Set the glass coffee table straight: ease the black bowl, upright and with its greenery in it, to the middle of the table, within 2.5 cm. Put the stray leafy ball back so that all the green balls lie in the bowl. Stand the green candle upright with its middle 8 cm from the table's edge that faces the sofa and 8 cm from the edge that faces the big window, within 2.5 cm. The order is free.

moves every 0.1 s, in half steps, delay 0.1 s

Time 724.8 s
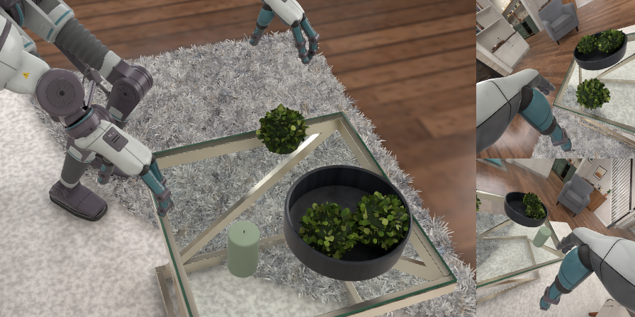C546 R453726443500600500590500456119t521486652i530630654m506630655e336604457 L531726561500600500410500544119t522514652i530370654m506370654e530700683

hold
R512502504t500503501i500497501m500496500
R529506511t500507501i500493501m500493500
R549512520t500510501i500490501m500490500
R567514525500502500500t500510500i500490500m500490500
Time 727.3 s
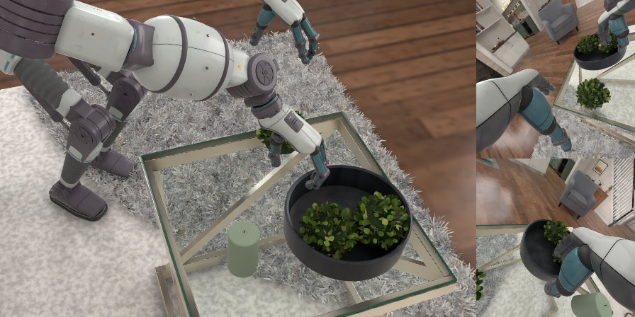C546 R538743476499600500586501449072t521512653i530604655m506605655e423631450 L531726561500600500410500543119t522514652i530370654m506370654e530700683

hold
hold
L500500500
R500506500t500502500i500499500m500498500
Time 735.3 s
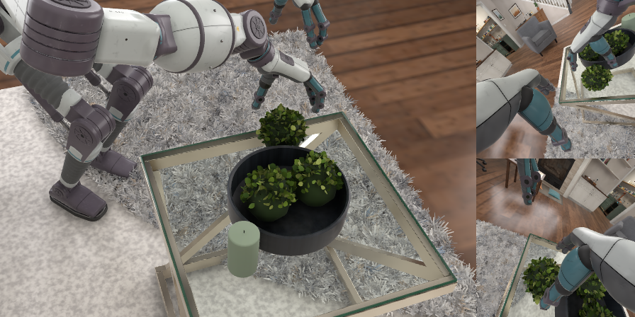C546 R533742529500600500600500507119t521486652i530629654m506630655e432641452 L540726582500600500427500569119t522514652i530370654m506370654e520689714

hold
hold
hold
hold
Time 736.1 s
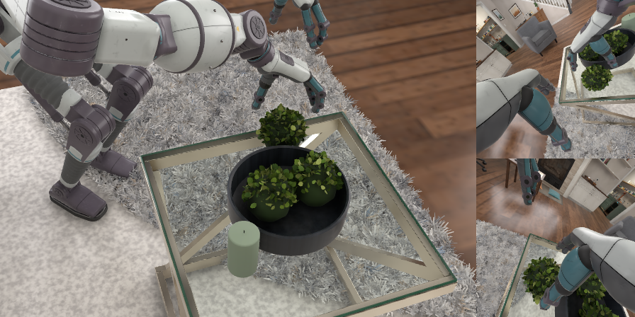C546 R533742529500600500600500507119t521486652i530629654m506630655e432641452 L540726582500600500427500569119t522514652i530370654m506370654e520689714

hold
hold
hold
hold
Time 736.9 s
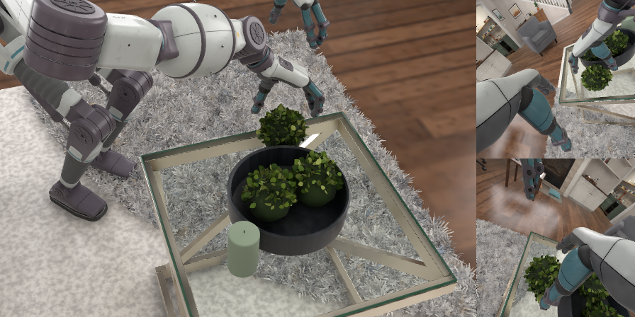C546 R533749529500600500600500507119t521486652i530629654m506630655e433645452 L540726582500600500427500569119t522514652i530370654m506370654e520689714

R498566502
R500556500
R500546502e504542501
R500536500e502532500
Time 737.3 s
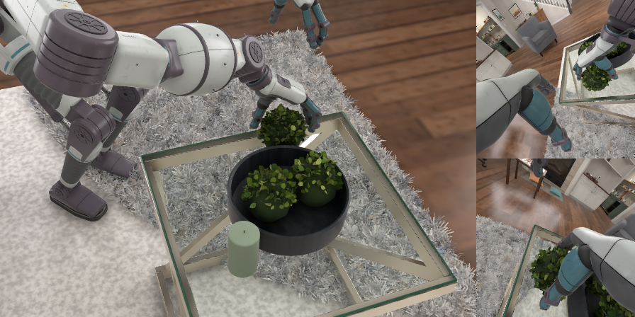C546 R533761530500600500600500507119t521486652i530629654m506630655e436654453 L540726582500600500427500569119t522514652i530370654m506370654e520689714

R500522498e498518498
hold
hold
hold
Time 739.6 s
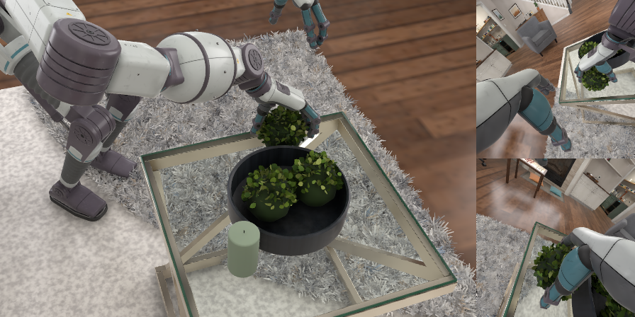C546 R533765530500600500600500507113t521493653i530624655m506628655e436657453 L540726582500600500427500569119t522514652i530370654m506370654e520689714

Rt500512500i500490500m500490500
R498504500t500505500i500494500m500489500
Rt500501500i499500500m500501500
Rt500511501i500495501m500499500
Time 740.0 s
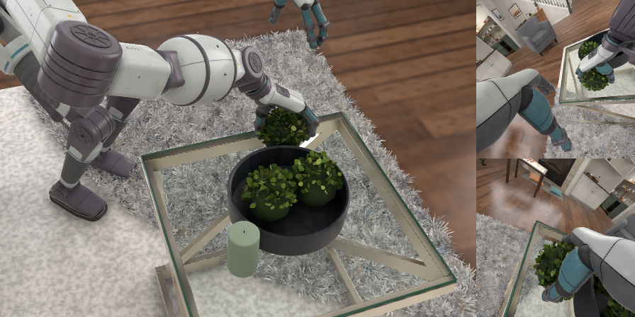C546 R533766529500600500600500507101t522498653i530618654m506619655e436658453 L540726582500600500427500569119t522514652i530370654m506370654e520689714

R500498500t500522501i500489501m500497500
R500488500t501528501i500483502m500492500
R500472500
R502454500t501527500i499481501m500490500
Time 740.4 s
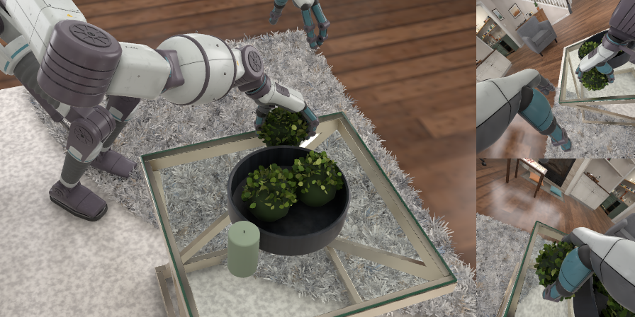C546 R533765529500600500600500507097t521502653i530619655m506620655e436657453 L540726582500600500427500569119t522514652i530370654m506370654e520689714

R502444500
R500442500
R500448500
R500466500
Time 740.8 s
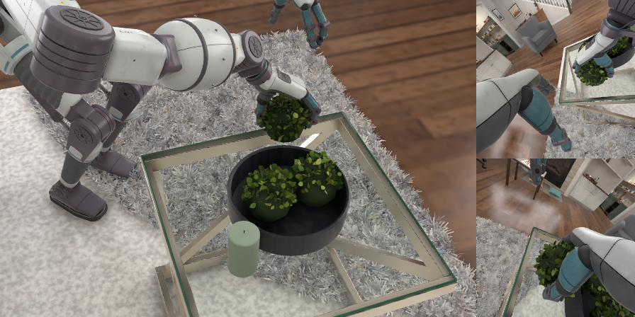C546 R533753529500600500600500507097t521502653i530618654m505620654e434648452 L540726582500600500427500569119t522514652i530370654m506370654e520689714

hold
hold
hold
R501476496500498500500
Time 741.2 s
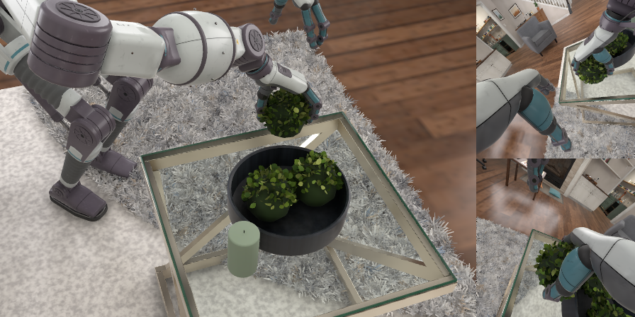C546 R533751529500600500600500507097t521502653i530618654m505620654e434647452 L540726582500600500427500569119t522514652i530370654m506370654e520689714

R502450488500496498500e479468493
R505428468501492496500e462460486
R506428448501490496500e450452482
R511436423501488494500e438454480
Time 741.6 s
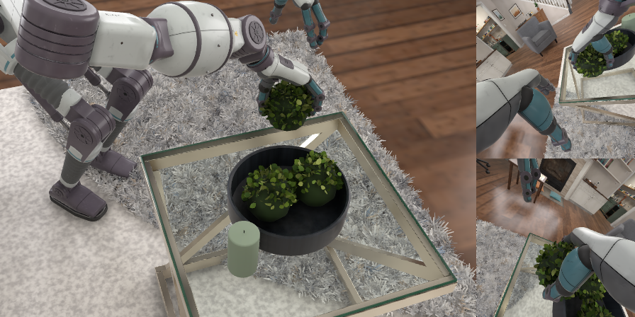C546 R534740524502600500599498511097t521502653i530618654m505620654e427639450 L540726582500600500427500569119t522514652i530370654m506370654e520690714

R515446405501486492500
R513468393503484492500
R516480387503482492500
R513498393503482492500e460490487
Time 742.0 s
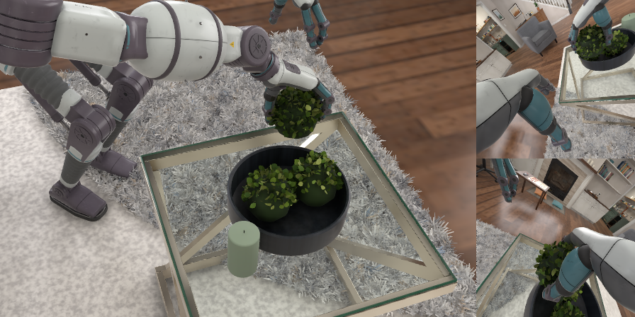C546 R537731504508600502597492522097t521502653i530618654m505620654e416632447 L540726582500600500427500569119t522514652i530370654m506370654e520690714

R514506401501484492500e468508487
R513518407501486492500e465548478
R513526405501486492500e462582474
R509540404503484492500e462604474
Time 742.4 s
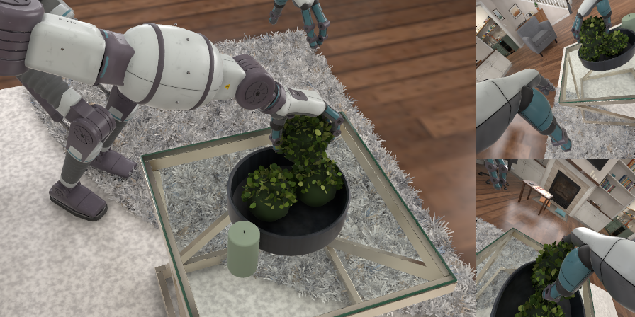C546 R540734484513599504594487533097t521502653i530618654m505620654e409640443 L540726582500600500427500569119t522514652i530370654m506370654e520689714

R511550407503482492500
R512560415503484492500
R507574430503486492500e494590499
R507574446501490494500e510564504
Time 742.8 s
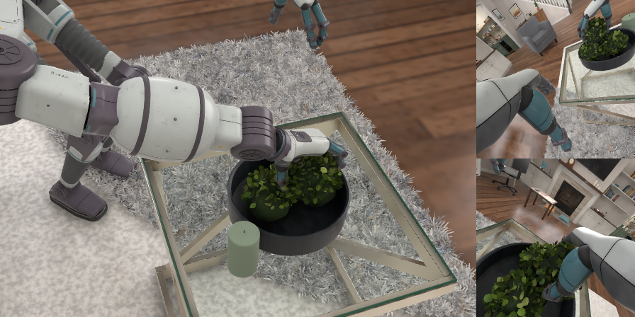C546 R542745467517598509589481542096t521502653i530617654m505619654e405660440 L540726582500600500427500569119t522514652i530370654m506370654e520690714

R505574466501492496500t503526500e515548507
R505568483501494496500e515546507
R504554490501496496500
R499544496500496498500
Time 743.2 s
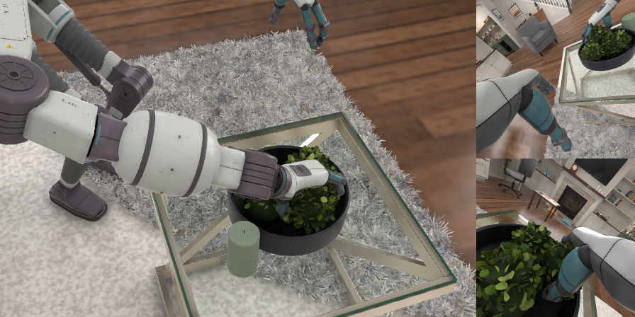C546 R543758462519598511586478546096t522502653i530617654m505619654e407670442 L541726582500600500427500569119t522514652i530370654m506370654e520689714

R498534500
R502520500
R502510500
hold
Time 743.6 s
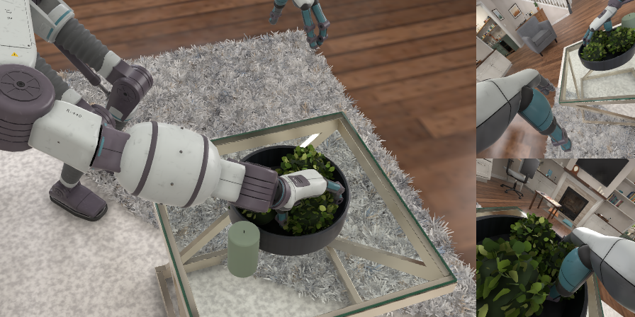C546 R543763462519598511585478547096t523502653i530617654m505619654e408673442 L540726582500600500427500569119t522514652i530370654m506370654e520689714

Rt500526500m501491500
hold
hold
hold
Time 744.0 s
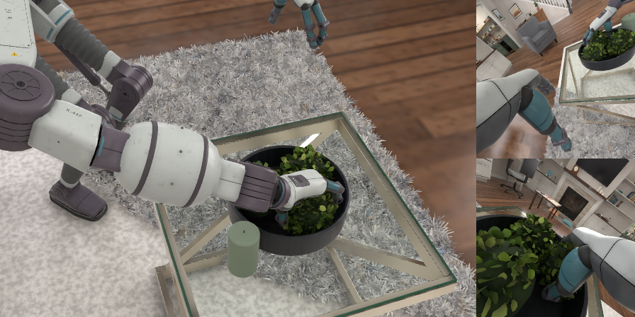C546 R543763462519598511585478547096t522502653i530617654m505619654e408673442 L540726582500600500427500569119t522514652i530370654m506370654e520689714

hold
hold
hold
hold
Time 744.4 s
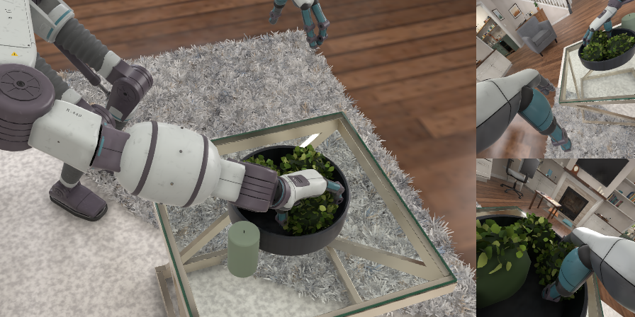C546 R543763462519598511585478547096t522502653i530617654m505619654e408673442 L540726582500600500427500569119t522514652i530370654m506370654e520689714

hold
hold
hold
Rt499526500m501491500
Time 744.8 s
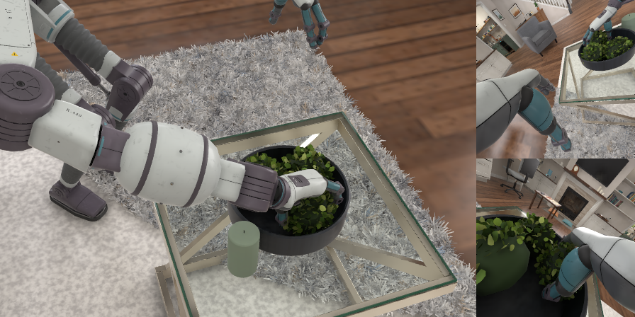C546 R543763462519598511585478547096t522502653i530617654m505619654e408673442 L540726582500600500427500569119t522514652i530370654m506370654e520689714

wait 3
Rt500520500i499487501m501493500
R500504500t500507501i500495501m500498500
R500502500t500499500i500501500m500501500
hold
Rm500501500
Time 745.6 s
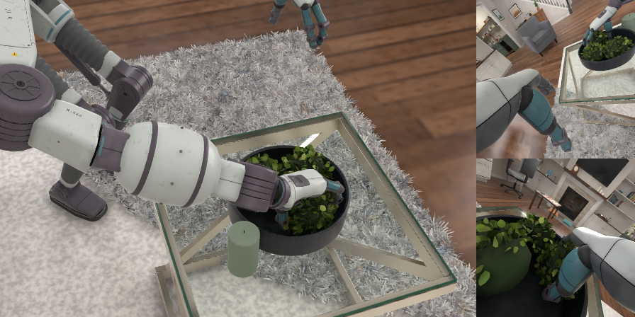C546 R543763462519598511585478547100t521500653i531619654m506620654e408673442 L540726582500600500427500569119t522514652i530370654m506370654e520689714

R498496500t500500501i500501500m500501500
R496480497t500498500i500503500m500503500
R492462497t500493500i500506500m500506500
R489442494500502500500t500491499m500506500
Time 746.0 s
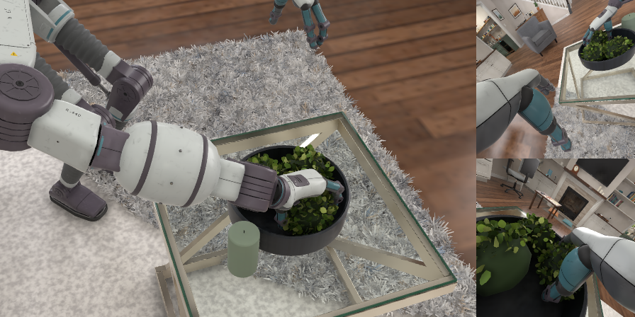C546 R543761462519598511585478547104t521498654i531622654m506623654e407671442 L540726582500600500427500569119t522514652i530370654m506370654e520689714

R482432489500508502500
R471430479497518504500t500498500m500501500
R460436473497528508500m500498500
R453448468496534510500
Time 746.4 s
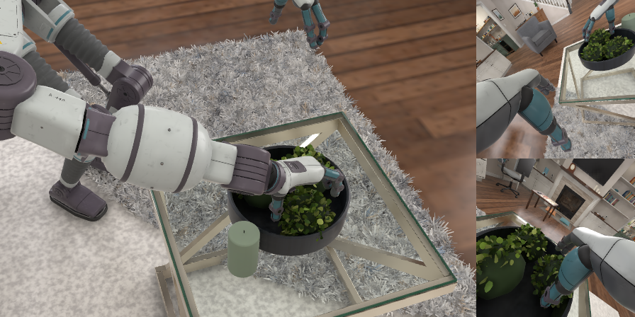C546 R538748458518598508589480540117t521490653i531626654m505628654e399658439 L540726582500600500427500569119t522514652i530370654m506370654e520689714

R455458466496536512500
R454470468498536512500
R456472469498536512500
R455478466498536512500
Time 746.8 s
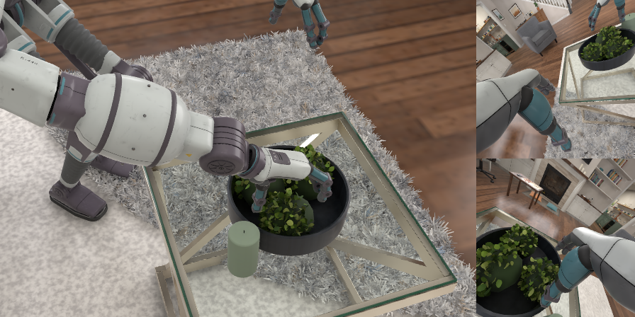C546 R528740452513599503598487516115t521490653i531625654m506626654e394638440 L540726582500600500427500569119t522514652i530370654m506370654e520689714

R457478465498536512500
R453482464498534512500e498416522
R453486462498534510500e489440516
R453494462500530510500
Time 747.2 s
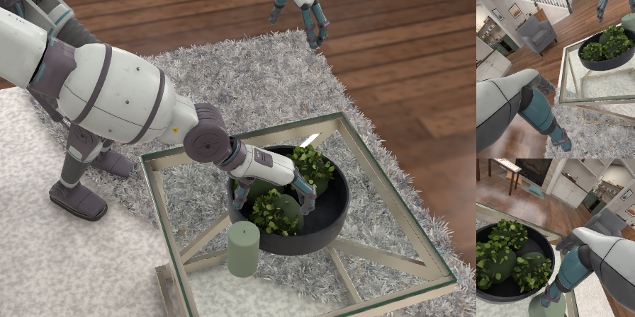C546 R519736445506600500599494492115t521490653i531625654m506626654e392621444 L540726582500600500427500569119t522514652i530370654m506370654e520689714

R457504465500526510500
R464516472501522508500
R473526479499516506500
R486520488499510504500
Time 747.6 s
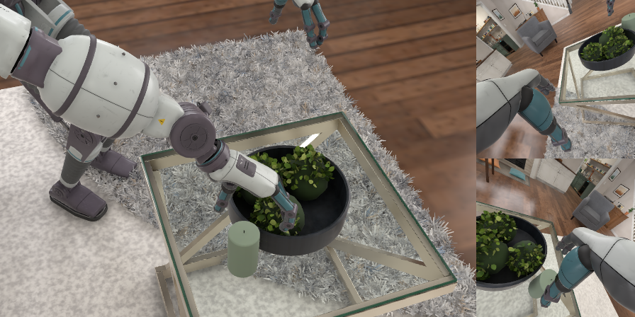C546 R510737438501600500597499475115t521490653i531625654m506626654e388622443 L540726582500600500427500569119t522514652i530370654m506370654e520689714

hold
hold
hold
R498532500t500503500i499495500m500496500
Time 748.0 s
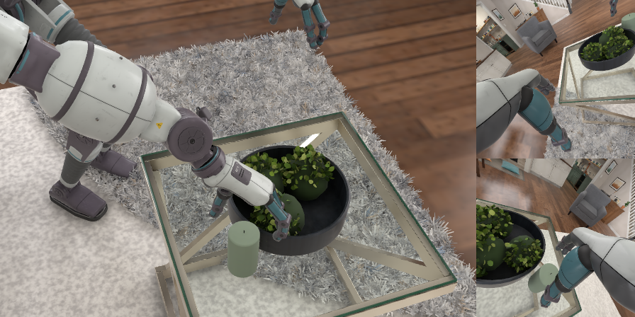C546 R509739437500600500596500472115t521490653i531625654m506626654e388622443 L540726582500600500427500569119t522514652i530370654m506370654e520689714

R498564500t500506500i499491500m500493500
R496586499t500509500i500489500m500490500
R500580498t500510500i500494500m500490500
R498568500t500504500i500494500m500495500
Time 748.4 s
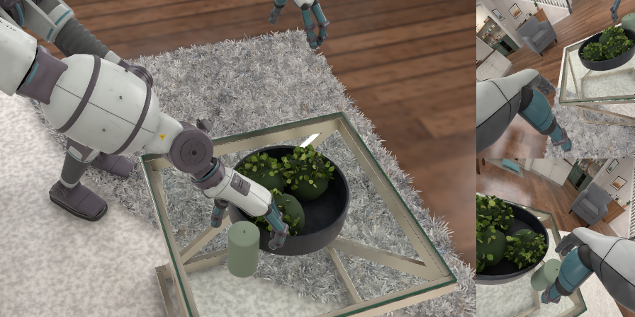C546 R509751437500600500596500472097t521499653i530615654m506617654e392630441 L540726582500600500427500569119t522514652i530370654m506370654e520689714

R498552500t500504500m500495500
R500530500t500502500m500499500
R500512500t500509501i500494501m500497500
Rt500501500i500500501m500499500
